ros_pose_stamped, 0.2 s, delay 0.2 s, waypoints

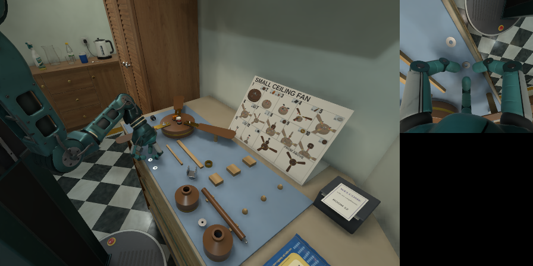R 250 224 26, 0 0 -100, -87 50 0, 27, tips 0 -22 137, 19 11 137, -18 11 136. Base. Camera 441 -378 566, 3 81 -58, 100 -6 -2
pose: {position: {x: 0.2505, y: 0.2239, z: 0.0265}, orientation: {x: -0.499, y: 0.866, z: 0.000, w: 0.000}}
gripper: {position: 0.0268}
thumb: {thumb_x: 0.0000, thumb_y: -0.0221, thumb_z: 0.1369}
index: {index_x: 0.0188, index_y: 0.0108, index_z: 0.1367}
middle: {middle_x: -0.0184, middle_y: 0.0106, middle_z: 0.1361}
base: {forward: 0.0000, left: 0.0000, turn_left: 0.000}

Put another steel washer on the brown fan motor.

pose: {position: {x: 0.2505, y: 0.2239, z: 0.0045}, orientation: {x: -0.504, y: 0.864, z: 0.000, w: -0.002}}
gripper: {position: 0.0269}
index: {index_x: 0.0181, index_y: 0.0105, index_z: 0.1359}
middle: {middle_x: -0.0187, middle_y: 0.0103, middle_z: 0.1361}
